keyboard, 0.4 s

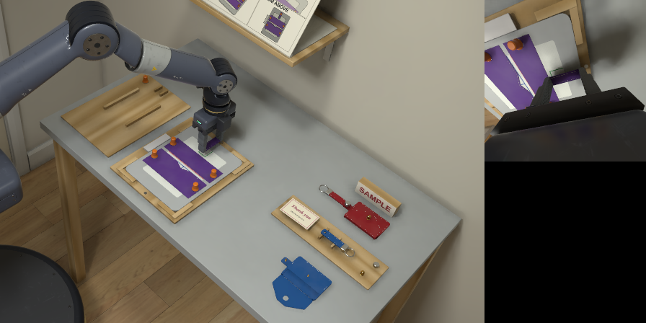R 69 1178 1169, 0 100 0, 67 0 74, 55. Base. Camera 1212, 9 73 68, 99 -13 0

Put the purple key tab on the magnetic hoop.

> a1 f10 w2 k1 e1 x10
